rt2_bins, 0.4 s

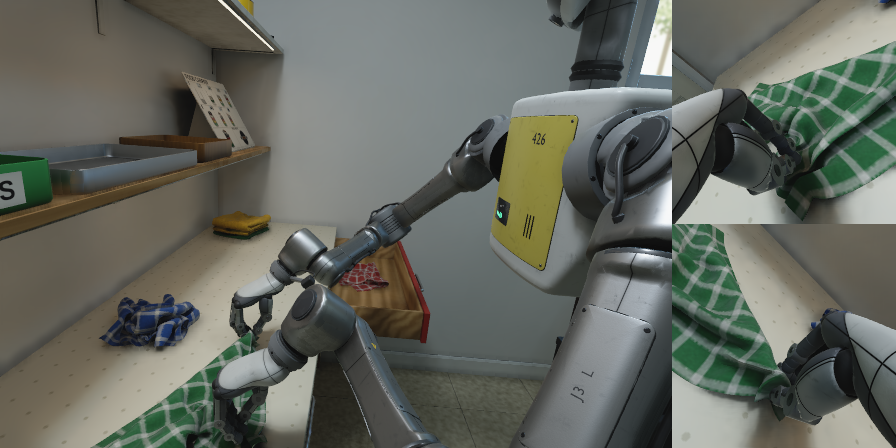R 605 -124 837, 5 2 -100, 94 33 6, 0, tips 18 45 133, 24 57 135, 6 56 134, -11 52 131. L 552 125 837, 5 1 -100, -98 -21 -5, 0, tips 19 -54 130, 27 -58 136, 5 -44 130, -11 -51 132. Base. Camera 402 613 1313, 3 -96 -26, -100 -5 7

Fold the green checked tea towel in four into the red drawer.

0 124 127 139 127 127 120 255 128 128 128 128 128 128 128 128 128 128 127 128 130 128 139 127 126 124 255 128 128 128 128 128 128 129 127 129 128 125 128 128 128 128
